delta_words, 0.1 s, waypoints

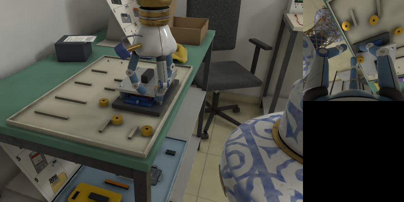R 5 258 490, 0 100 1, -32 -1 95, 37, tips 0 -27 146, 23 13 146, -23 13 147. Base. Camera 1208, 0 51 86, 100 1 0

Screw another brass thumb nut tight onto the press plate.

R left 4 down 8 near 16 ccw 52 close 1t500500500i500500500m501500500 B500500500
